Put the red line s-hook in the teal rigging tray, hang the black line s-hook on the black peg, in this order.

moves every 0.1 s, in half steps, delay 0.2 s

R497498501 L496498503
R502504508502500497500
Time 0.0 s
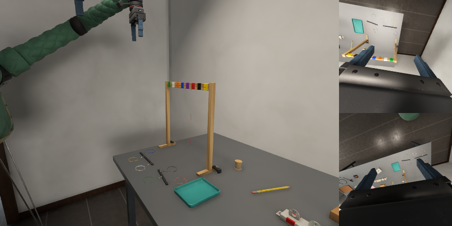C512 R443460376500600500456500590110e403446264 L461457488500600500456500590110e354423553

R511518522504500493490e526516510
R526538540508498486500e533522514 L496496500
R542558556513498477480
R552566568516498472500 L497498501
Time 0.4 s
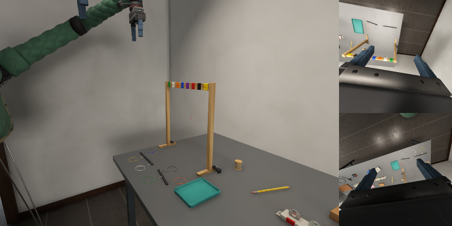C512 R445463379504600502456499590108e404447265 L461457488500600500456500590110e354423553

R556572577517498469489e530512516
R557574579519496465500e529510518
R559572579519496465489e531510519
R562572578519498465500e536510527
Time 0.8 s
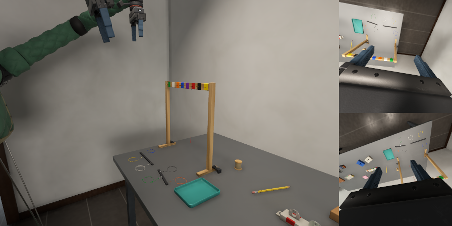C512 R455476392521597512455498589079e410451267 L462457488500600500456500590110e354423553

R564574579519498465490e540510531
R564568579519496465500e544508536
R566568580519496465489e549508543
R566566580519498462500e554510551
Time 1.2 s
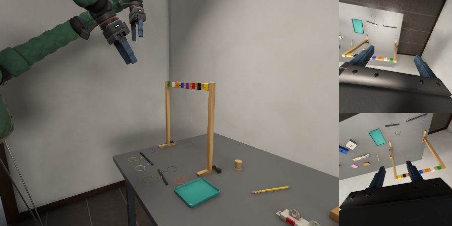C512 R471495411545585527452497588058e416452272 L461457488500600500456500590110e354423553

R567564581519498462493e561514559
R568558579518496464500e564520563
R572554576518496464500e567532569
R576550577519498465500e569544573
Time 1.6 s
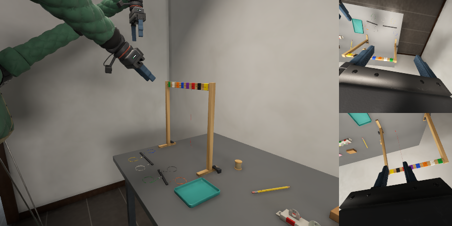C512 R486509428564566539450498586040e427453283 L462457488500600500456500590110e354423553

R578538573518498467500e567548574
R571524562514498471500e559560562
R561510550511498476500e548568545
R546502532509500484500e533550535
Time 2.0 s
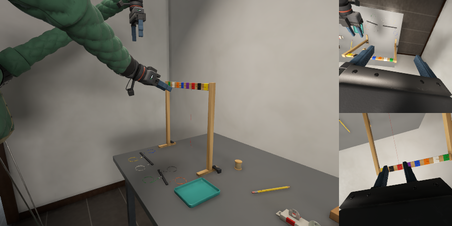C512 R502519445577544547448500585040e439461297 L462457488500600500456500590110e354423553

R528496520505500491500e523528529 L494496499
R513490510e513510521
R503494504501500498500 L495496502
R499496502
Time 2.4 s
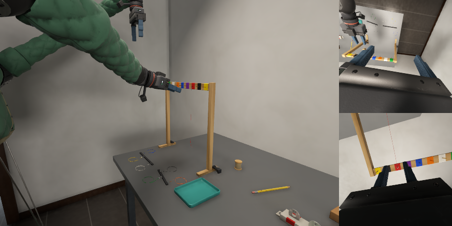C512 R512521451580535549448500585040e446470303 L461457488500600500456500590110e353423553

hold
hold
hold
hold
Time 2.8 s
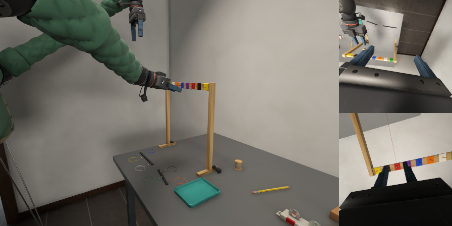C512 R512520451580534549448500585040e446470304 L461457488500600500456500590110e353423553

R496494500
R493492501
R495494502
hold
hold
